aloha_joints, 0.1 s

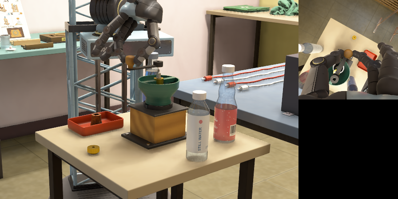R joints 51 39 69 112 106 -61 6, 733 -91 1067, 31 -33 -89, -69 -73 3, 20, tips 0 -23 175, 30 95 176, 0 20 177, -30 102 174. Torso joints 495. Camera 2004 -420 1318, -92 28 -27, 28 96 1
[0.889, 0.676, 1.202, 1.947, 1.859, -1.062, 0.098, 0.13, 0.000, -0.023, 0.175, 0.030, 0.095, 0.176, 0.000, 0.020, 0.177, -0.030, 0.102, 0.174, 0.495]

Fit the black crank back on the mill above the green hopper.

[0.820, 0.663, 1.161, 1.941, 1.829, -1.123, 0.125, 0.03, 0.000, 0.006, 0.162, 0.030, 0.094, 0.176, 0.000, -0.022, 0.153, -0.030, 0.108, 0.170, 0.495]
